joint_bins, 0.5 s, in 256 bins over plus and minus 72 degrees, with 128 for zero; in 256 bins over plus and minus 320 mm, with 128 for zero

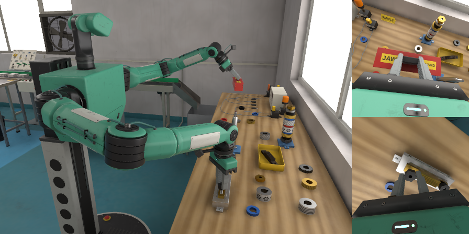R joints 89 30 -99 86 -90 79 -162, 654 -142 907, 1 1 -100, -61 80 0, 28. L joints 84 74 -62 94 71 -73 -154, 675 546 1166, 68 8 -73, 11 -99 0, 35. Torso joints 628. Base. Camera 694 -945 1467, -24 91 -35, 97 25 -1

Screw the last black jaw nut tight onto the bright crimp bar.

127 127 128 127 127 127 128 0 128 128 128 128 128 128 128 58 128 128 128 128
